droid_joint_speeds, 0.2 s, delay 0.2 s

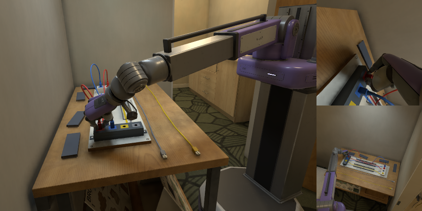R joints -14 81 273 -46 -66 26, 850 58 44, -16 -55 -82, 98 -20 -6, 0, tips 11 41 121, 16 62 122, 7 33 70, -8 29 63, -17 31 56. Torso joints 690. Base. Camera 936 709 349, -38 -86 -35, -91 41 0

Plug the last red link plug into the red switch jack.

[0.00, 0.04, -0.004, 0.01, -0.03, -0.03, 1.00, -0.013, -0.151, 0.065, -0.023, 0.138, 0.053, -0.005, 0.013, 0.043, 0.000, 0.003, 0.037, -0.004, 0.006, 0.037, 0.001, 0.000, 0.000, 0.00]
